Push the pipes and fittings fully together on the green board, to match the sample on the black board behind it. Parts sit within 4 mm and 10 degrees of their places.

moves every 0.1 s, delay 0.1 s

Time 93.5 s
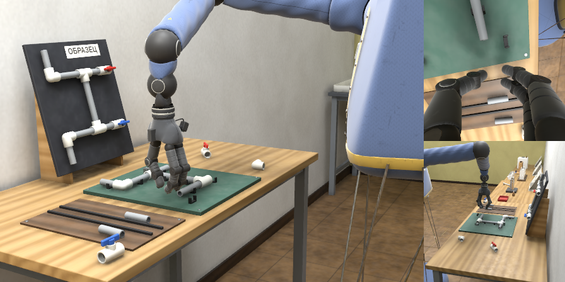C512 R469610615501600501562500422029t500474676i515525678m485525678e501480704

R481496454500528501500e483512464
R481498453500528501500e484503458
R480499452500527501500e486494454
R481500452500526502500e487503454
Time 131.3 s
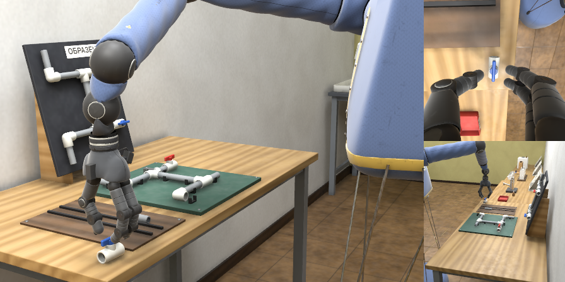C512 R447612542500600500582500443043t500466676i515532678m485532678e489477631

hold
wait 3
R501499501
hold
hold
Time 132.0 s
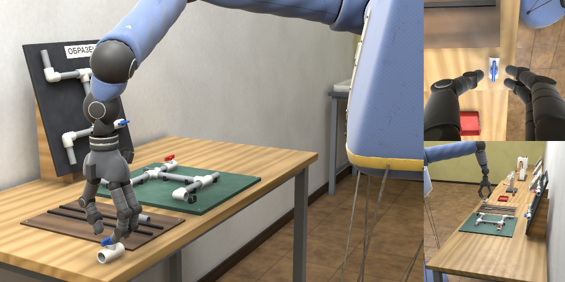C512 R447612542500600500582500443043t500466676i515532678m485532678e489478631

R501505501
R500512502
R500517502500499501500
R501519501
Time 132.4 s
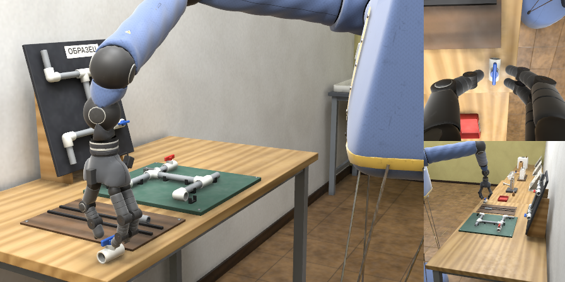C512 R447617543500600500582500443043t500466676i515532678m485532678e488481631

R501517500
R501514499e497521502
R502509499e497520504
R502504500t500504500i500496500m500496500e498515504
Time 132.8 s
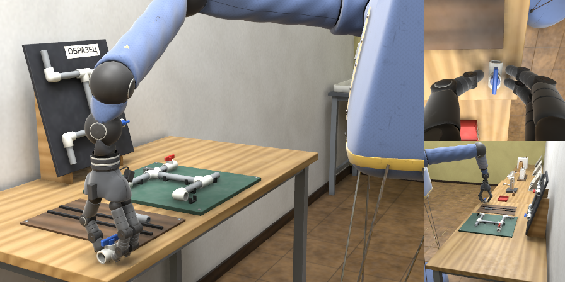C512 R447624543500600500583500444043t500466676i515532678m485532678e487488631

Rt500511500i500488500m500488500
Rt500511500
R501498500t500504500i500497500m500497500
Rt500502499i500499499m500498499
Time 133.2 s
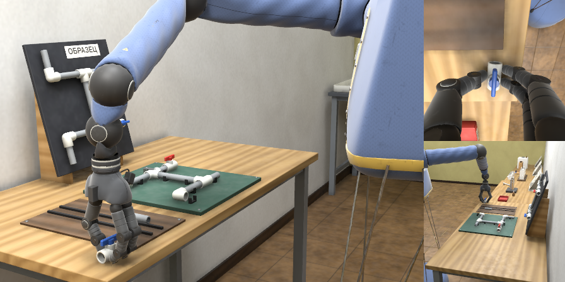C512 R447624543500600500582501443026t500475677i515523678m485523678e487490632

Rt500508497i500495498m500494498
Rt500514494i500489496m500489496
Rt500513495
Rt500513495i500489496m500488496
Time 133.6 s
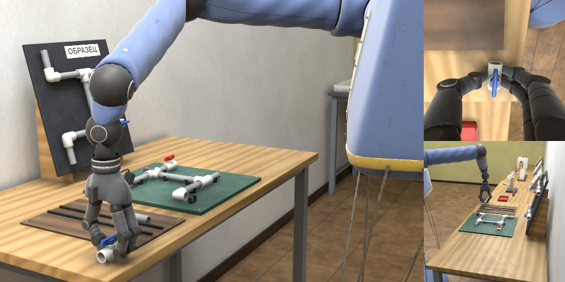C512 R447625543500600500582501443023t500477675i515523677m485523677e487490632

Rt500513496i500489497
hold
hold
R501491500
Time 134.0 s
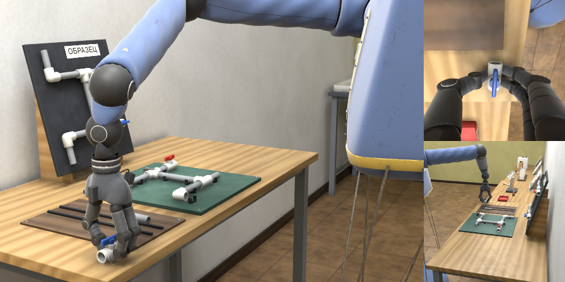C512 R447625543500600500582501443023t500477676i515523677m485522677e487490632

R501482502
R505476510
R510475522
R516476538
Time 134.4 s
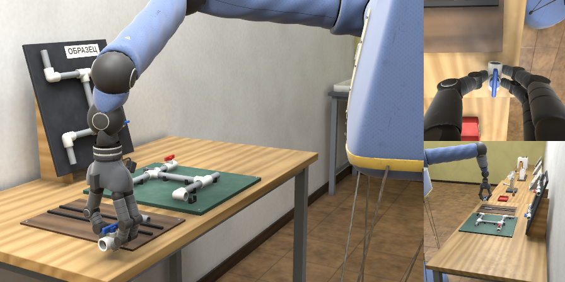C512 R449616548499600500582501443023t500477676i515523677m485522677e487483639

R521479550e502480553
R523484557500499499500e504483556
R523487558e507486559
R524491557500499499500e509490556
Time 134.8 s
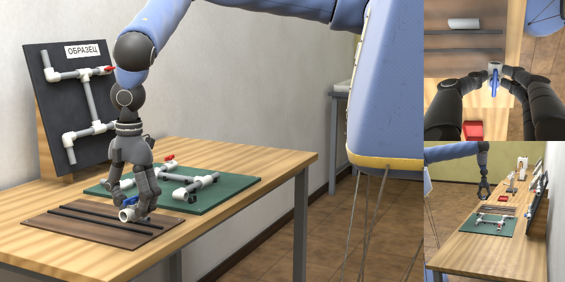C512 R458608571499600500583501444023t500477676i515523677m485522677e490475664

R524492558e512490557
R524493558501499499500e514491556
R524495558e516494555
R524496558501499498500e519493554
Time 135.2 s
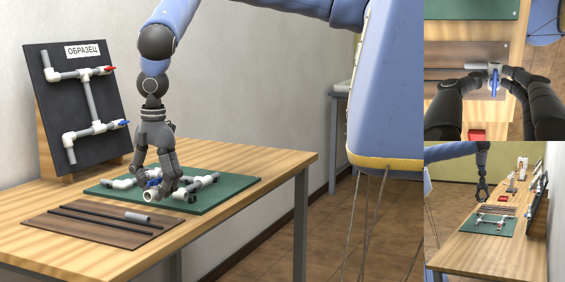C512 R469606597499600500584501445023t500477676i515523677m485522677e497470689

R524497558e522493554
R524498557500499499500e525495554
R524498557500498499500e528496554
R524498557e530498552
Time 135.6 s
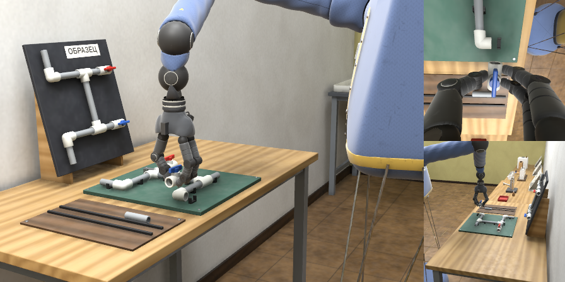C512 R480605622499600499585500447023t500477676i515523677m485522677e509467713

R524499557501499500500e533499552
R524501556e535500550
R524502557501499499500e538503550
R523501557e542503550
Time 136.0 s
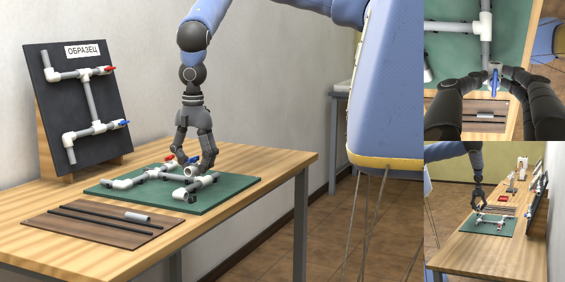C512 R491606648499600500586500448023t500477676i515523677m485522677e526466736

R523502557501499499500e545504548
R524505556e546506545
R523506555501499500500e549509544
R521507550e546509537
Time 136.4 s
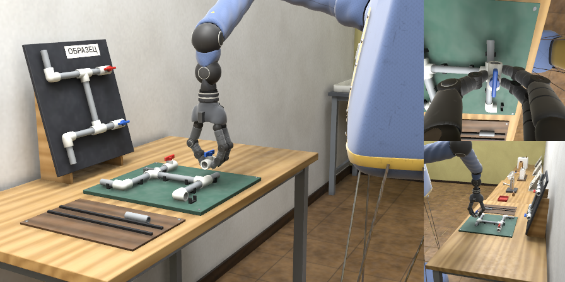C512 R502608673500600500586500449023t500477676i515523677m485522677e547469756

R519509545e544512534
R515510535e538525531
R512510526e533535527
R507510517e522531518
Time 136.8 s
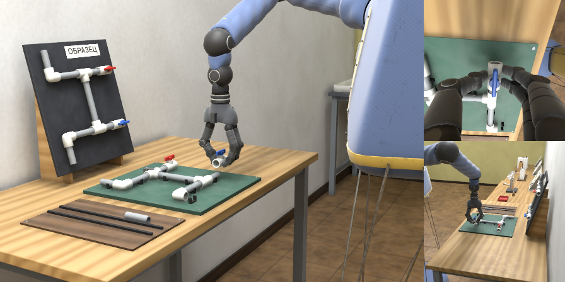C512 R509613690500600500586500450023t500477676i515523677m485522677e565478769

R504508509e513521511
R502504502500499500500
R501502499
R501500499501500500500
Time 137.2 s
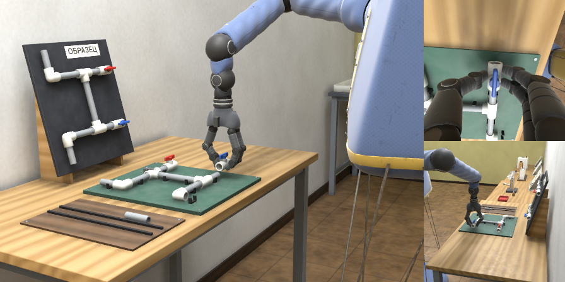C512 R510616693500600500587500450023t500477676i515523677m485522677e568484771

R501499499
hold
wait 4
R500498497
hold
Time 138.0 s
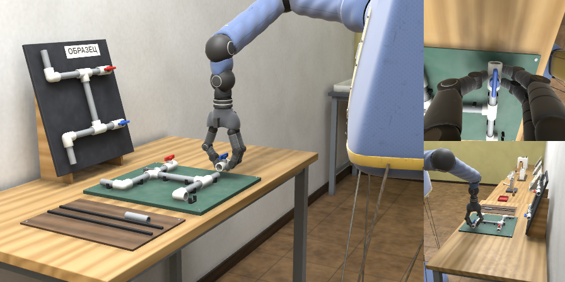C512 R510616693500600500587500450023t500477676i515523677m485522677e567484771

hold
R501498498
hold
hold
R500500498
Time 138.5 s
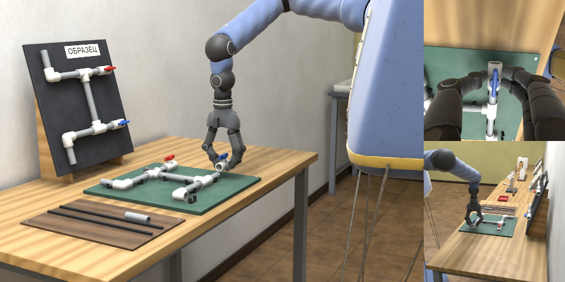C512 R510616692500600500587500450023t500477676i515523677m485522677e567484771

R499503497499500500500
R499504497
R499503497
R500503497
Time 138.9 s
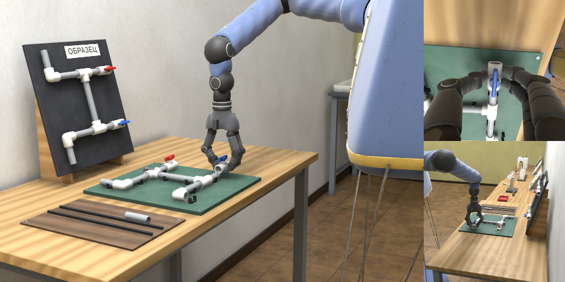C512 R510618692500600499587500450023t500477676i515523677m485522677e566485771

R500504497
R500504498
R500504499
R500503499
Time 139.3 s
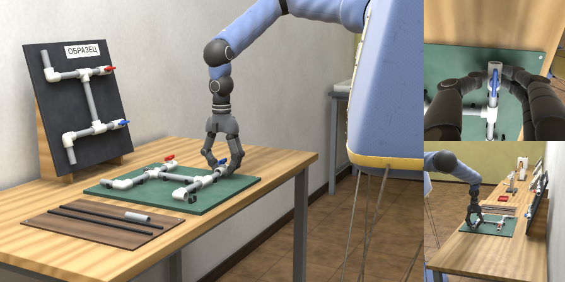C512 R509621691500600499587499450023t500477676i515523677m485522677e565487770

R500501498
R500500497
R499499495
R499499494
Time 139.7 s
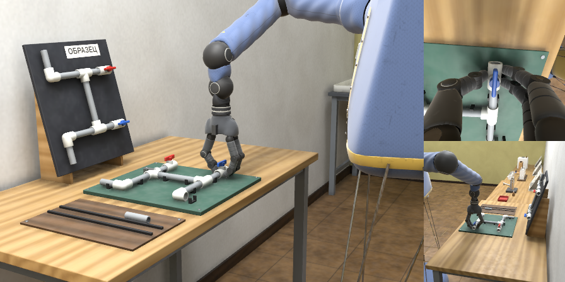C512 R509622690500600499587500450023t500477676i515523677m485522677e563487770

R498498493
R498498493
R499498494
R499499495
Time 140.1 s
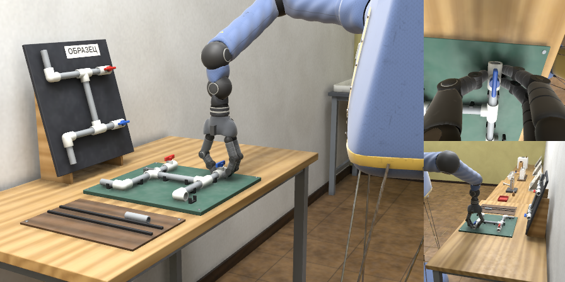C512 R508621688500600499587500450023t500477676i515523677m485522677e561487769

hold
R500498498
R500498498
hold
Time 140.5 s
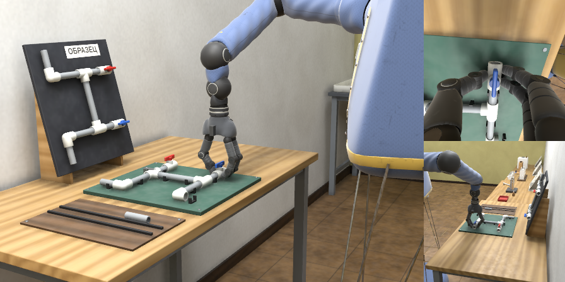C512 R507622688500600499587500450023t500477676i515523677m485522677e560487768

hold
Rt500512496m500490497
Rt500506498i500495498m500495498
Rt500499500i500501500m500501500
Rt500498500i500502500m500502500
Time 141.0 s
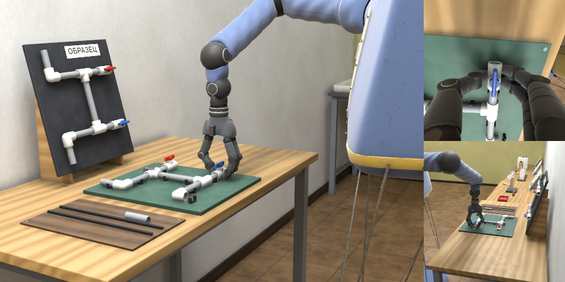C512 R507622687500600499587500450025t500476676i515523678m485523678e560487768

Rt500497500i500503500m500503500
Rt500497500i500504500m500503500
Rt500494500i500505500m500505500
Ri500505500m500505500
